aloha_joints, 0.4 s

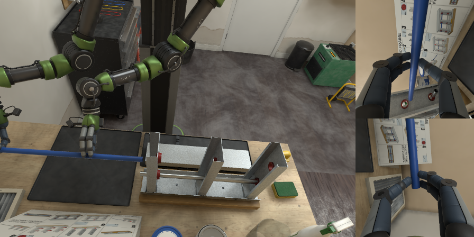R joints 52 21 78 36 -92 -67, 582 -545 1133, 90 37 -23, 26 -2 97, 11, tips 0 -14 145, 12 14 146, -12 14 147. L joints -56 33 60 -32 -77 62, 600 -246 1134, 96 8 -26, -26 2 -97, 12, tips 0 15 145, 12 -14 146, -12 -14 146. Torso joints 832. Base. Camera 984 -19 1801, -64 10 -76, 4 99 10
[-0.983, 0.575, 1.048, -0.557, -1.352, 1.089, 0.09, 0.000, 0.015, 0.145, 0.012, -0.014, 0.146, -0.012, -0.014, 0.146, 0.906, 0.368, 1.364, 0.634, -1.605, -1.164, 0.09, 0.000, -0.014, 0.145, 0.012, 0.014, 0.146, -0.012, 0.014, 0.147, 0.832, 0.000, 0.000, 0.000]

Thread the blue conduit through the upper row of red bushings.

[-0.982, 0.570, 1.056, -0.556, -1.353, 1.085, 0.00, 0.000, -0.003, 0.136, 0.012, 0.000, 0.141, -0.012, -0.001, 0.141, 0.905, 0.364, 1.373, 0.635, -1.608, -1.160, 0.00, 0.000, 0.004, 0.137, 0.012, 0.001, 0.141, -0.012, -0.002, 0.140, 0.832, 0.000, 0.000, 0.000]
